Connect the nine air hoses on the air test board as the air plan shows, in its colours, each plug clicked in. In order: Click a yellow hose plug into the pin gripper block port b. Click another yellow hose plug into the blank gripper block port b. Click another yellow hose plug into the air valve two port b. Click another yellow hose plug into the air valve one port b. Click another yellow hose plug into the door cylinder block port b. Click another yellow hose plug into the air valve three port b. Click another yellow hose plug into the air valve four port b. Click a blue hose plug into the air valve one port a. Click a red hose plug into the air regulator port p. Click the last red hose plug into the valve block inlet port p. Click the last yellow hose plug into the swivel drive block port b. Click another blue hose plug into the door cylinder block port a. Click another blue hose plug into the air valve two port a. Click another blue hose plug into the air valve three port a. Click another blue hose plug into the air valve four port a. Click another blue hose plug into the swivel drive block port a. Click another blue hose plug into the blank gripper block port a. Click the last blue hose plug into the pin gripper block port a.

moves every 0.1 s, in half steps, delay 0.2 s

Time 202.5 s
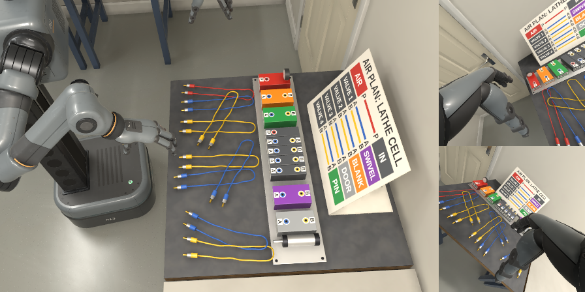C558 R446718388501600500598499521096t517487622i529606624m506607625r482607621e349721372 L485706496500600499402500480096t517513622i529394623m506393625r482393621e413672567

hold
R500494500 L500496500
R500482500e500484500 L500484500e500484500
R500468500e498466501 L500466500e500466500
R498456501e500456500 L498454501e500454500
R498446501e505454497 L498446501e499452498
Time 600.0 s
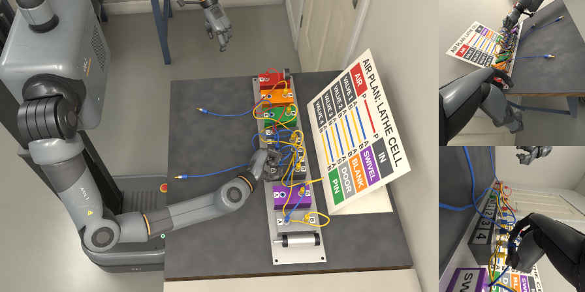C558 R537764398588544519496466594002t516531608i525554610m506545563r486543556e417731337 L489755521500600501440500580039t517492616i527415617m506456575r487460566e411651555

R500512500
R500508500t504512495i499488492
Rt504515494i499486490
Rt504518491i499483488
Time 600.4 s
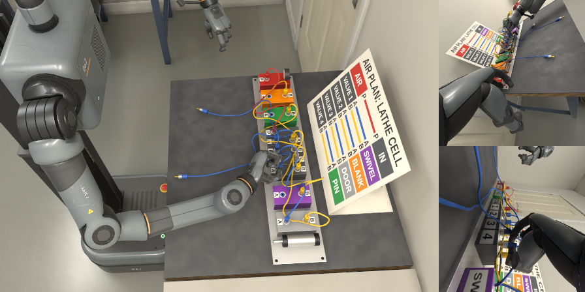C558 R537766398588544519496466594002t516531608i525554609m506545563r486543556e418732338 L489755521500600501440500580039t517492616i527415617m506456575r487460566e411651555

Rt504521490i499481487
Rt504523488i498479485
R500506498t505525486i498477482
R500512498504500502500
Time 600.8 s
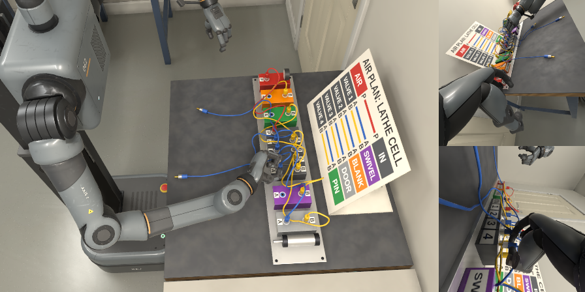C558 R537766398588544519496466594001t515532608i525554610m506545563r486543556e418732338 L489755521500600501440500580039t517492616i527415617m506456575r487460566e411651555

R502520496508500502500
R502528492508500502500i498476481
R502532490506502502500
R502538488
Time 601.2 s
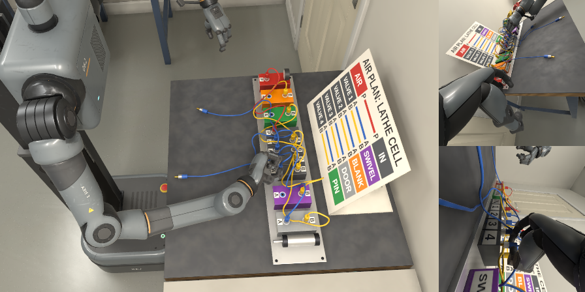C558 R537767398588543522495461592000t513534607i525555611m506545563r486543556e418733341 L489755521500600501440500580039t517492616i527415617m506456575r487460566e411651555

R502544486
R503546484498502504500
R503540482
R503542482
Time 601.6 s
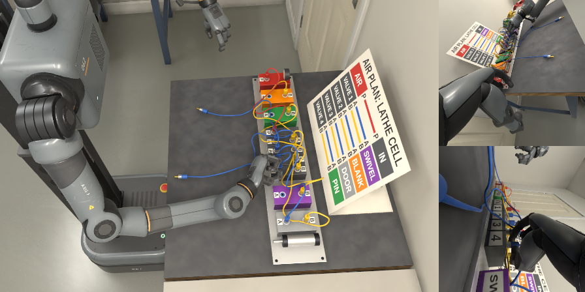C558 R537770398588542523495459591000t510536606i525555611m506545563r486543556e418734343 L488755522501600500440500580039t517492616i527415617m506456575r487460566e411651555

R503536482 L508502496
R502524488
R502514494 L508500496
R502508498t512520488i498474479
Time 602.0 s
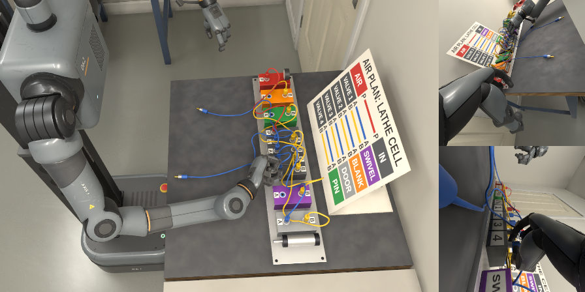C558 R537770398588542523496459591000t509537606i525555611m506545563r486543556e418734343 L489755522501600500440500580039t517492616i527415617m506456575r487460566e411651555

R500504500
R500502500 L500500500
hold
hold
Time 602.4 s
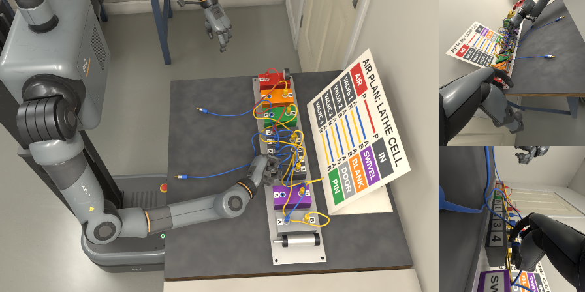C558 R537770398587543522497460591000t509537606i525555611m506545563r486543556e417734343 L490755521500600501440500580039t517492616i527415617m506456575r487460566e411651555

R502504500
Rt511522487i498476480 L500500500
Rt509514495i499483488m500499502r500499502 L500500500
Rt508493506i501506502m500500506r500499505
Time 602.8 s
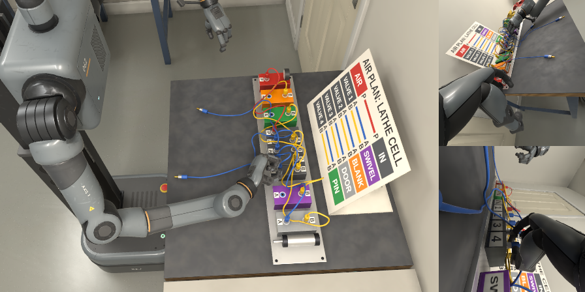C558 R537770398587543522497460591000t509536606i525555611m506545563r486543556e417734343 L489755521500600501440500580039t517492616i527415617m506456575r487460566e411651555

Rt506478509i502526506m500499510r500498509
Rt503475508i503531506r500499508
R504502502t504479504i503533504m500500505
Rt504481501i503530501m500500503r500500503
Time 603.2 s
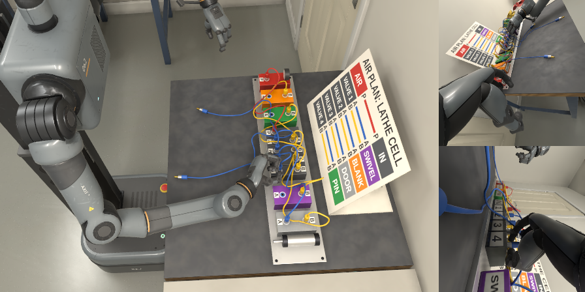C558 R537770397587543522497460592015t515523614i525566615m506544572r487541564e417734342 L489755521500600501440500580039t517492616i527415617m506456575r487460566e411651555

Rt505480500i503528500
Rt504478500i503529500
R506506502t504476499i503531500
R504506502t503475498i503533500
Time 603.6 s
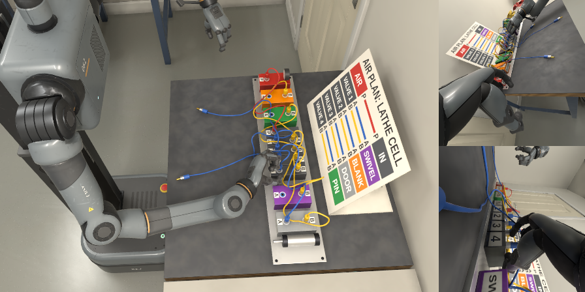C558 R536769398587543523495460592023t517519615i526573614m506544575r487541567e417733342 L489755521501600501440500580039t517492616i527415617m506456575r487460566e411651555

R504504500t503473497i503535500 L504502500
R504498500t503472497i504536500
R502488498498504506500t503472496i504536499
R502474502498502510500
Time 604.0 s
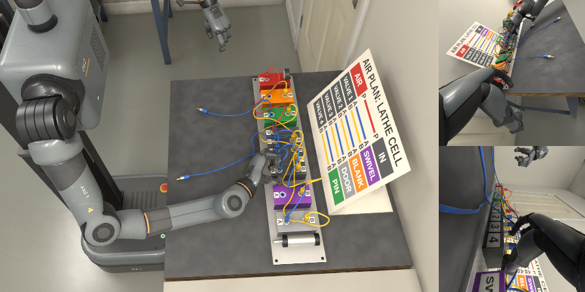C558 R535768398587543523495461592041t517507616i527585615m506544575r487541567e416733340 L489755521501600501440500580039t517492616i527415617m506456575r487460566e411651555

R490456498497500518500t502490498i499490502
R470440497493498526500t498504501i497476504
R452438496491496532500t497511502i498476503
R446444494491494532500t497514501 L498498498
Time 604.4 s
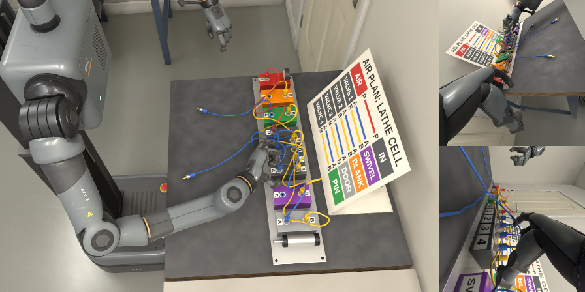C558 R533760398580555522500464593060t520494614i528597617m506544575r487541567e419723327 L490755521500600501440500580039t517492616i527415617m506456575r487460566e411651555

R446454494491494532500t498511501
R448466496491494530500t499506500
R454474498493494526500 L500502502
R462482499495496520500
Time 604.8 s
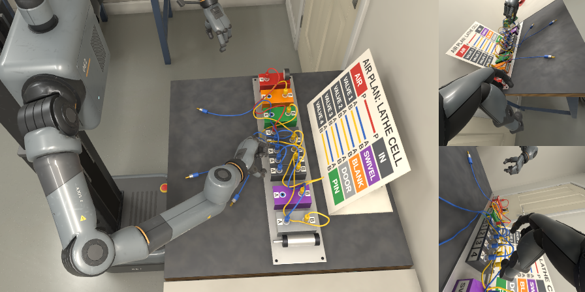C558 R520750397564574519504471596040t517508616i527585617m506544575r487541567e427696310 L490755521500600501440500580039t517492616i527415617m506456575r487460566e411651555

R478490499
R492496498500498504500
hold
hold
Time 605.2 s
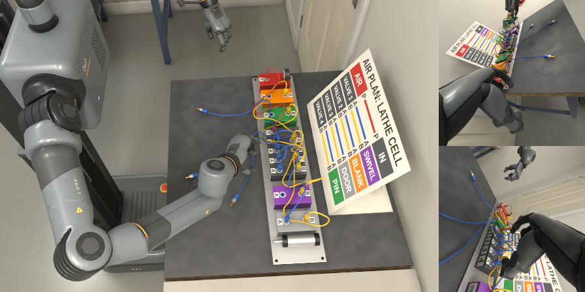C558 R514748396557580518505474596039t517508616i527585617m506544575r487541567e428686307 L489755521500600501440500580039t517492616i527415617m506456575r487460566e411651555

R500504500496494504500t500502497i500497497
R498508496492490508500t500508492i499492492
R496514492486484512500t500512492i499488492
R496518488485480517500t500511495i499489495
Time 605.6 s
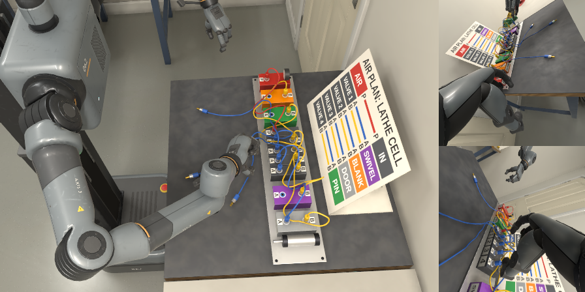C558 R514749396554582519502477597035t517511613i527581614m506544575r487541567e431683308 L489755521500600501440500580039t517492616i527415617m506456575r487460566e411651555

R496518486483478519500t500510498i499491498
R494520488481476521500t501502499i500498499m500500499r500500499
R494522488479476521500t501509498i499492497m500500497r500500497
R494522486479476521500t500499500i500498500m500500499r500499500
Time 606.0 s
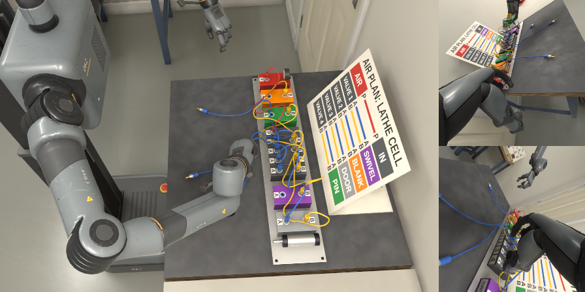C558 R513753393540591515488489599017t517523607i526569609m506544575r487541567e439677311 L489755521500600501440500580039t517492616i527415617m506456575r487460566e411651555

R494522488479476523500t500501501m500500501r500500501
R494522488481476523500t499500500i500498500m500500501r500500501
R494522488481476521500t501510497i499490496m500500498r500500498
R494524490479474521500t500501500i500499500m500500501r500500501
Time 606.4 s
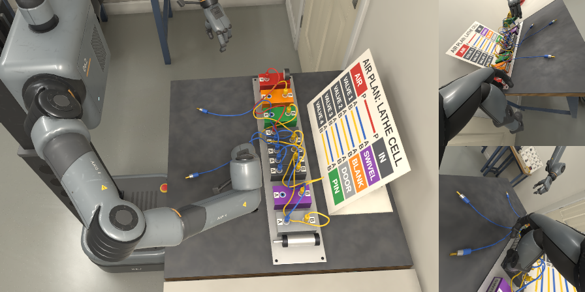C558 R511759390522597506471500596013t517525607i526566608m506544574r487540567e449676316 L489755521500600501440500580039t517492616i527415617m506456575r487460566e411651555

R494524490479474521500t500498501i500504502m500500501r500500501
R494524490479476521500
R494524490479476521500
R494524490481476521500
